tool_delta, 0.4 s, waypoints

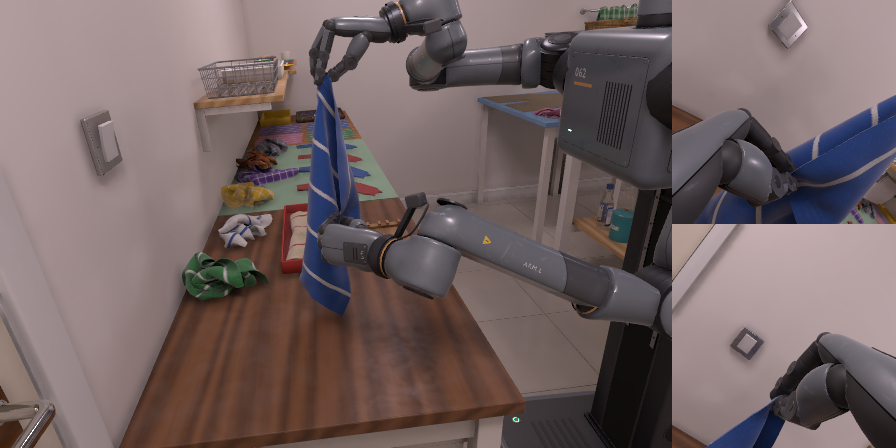R -29 75 780, -58 81 -5, -81 -58 -6, 0, tips 16 40 124, 24 51 125, 6 49 125, -13 48 121. L -19 310 704, -8 10 99, 100 2 8, 0, tips 16 -39 124, 24 -50 125, 6 -48 124, -13 -48 121. Base. Camera 1325, -3 41 91, 100 8 0

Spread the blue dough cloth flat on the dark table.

R488508513t505527488i499483492m500491495r500500500 L511486470507477507500t504473488i499517492m500507496r500499500
